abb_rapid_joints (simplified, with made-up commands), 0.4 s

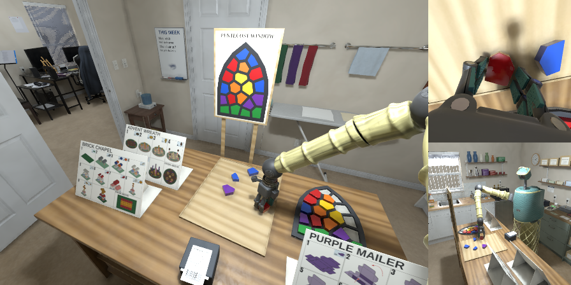R joints 119 33 27 109 -75 -40 21, 691 -247 901, 0 0 -100, 56 -83 0, 59. Torso joints 758. Base. Head 0 33. Camera 139 -1 1626, 83 0 -55, 0 -100 0
MoveAbsJ [118.6,32.7,27.0,108.5,-74.8,-40.4,20.8], v10, fine, tool0;
g_MoveTo 59.2;
Set_torso [758.2];
Set_base [0.0,0.0,0.0];
Set_head [-0.2,33.5];

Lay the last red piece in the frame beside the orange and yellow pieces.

MoveAbsJ [118.1,33.1,27.3,108.6,-75.7,-40.6,21.3], v10, fine, tool0;
Set_base [0.0,0.1,0.0];
Set_head [0.0,33.5];
